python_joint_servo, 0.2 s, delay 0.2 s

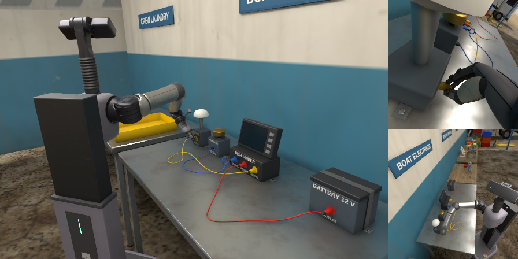R joints 102 27 44 73 95 90 10, 530 -261 873, 30 -26 -92, -78 -63 -7, 7, tips 11 32 104, 20 51 105, 5 52 105, -9 36 47. Torso joints 784. Base. Camera -916 -814 1433, 89 33 -31, 34 -94 -5
arm.servo_j([1.773, 0.464, 0.774, 1.271, 1.661, 1.567, 0.171])
arm.gripper.move(0.007)
arm.move_thumb(0.011, 0.032, 0.104)
arm.move_index(0.020, 0.051, 0.105)
arm.move_middle(0.005, 0.052, 0.105)
arm.move_ring(-0.009, 0.036, 0.047)
torso.move(0.784)
base.move(0.000, 0.000, 0.000)

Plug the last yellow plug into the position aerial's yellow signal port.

arm.servo_j([1.776, 0.465, 0.772, 1.276, 1.647, 1.559, 0.181])
arm.gripper.move(0.000)
arm.move_thumb(0.012, 0.040, 0.102)
arm.move_index(0.018, 0.047, 0.104)
arm.move_middle(0.005, 0.047, 0.104)
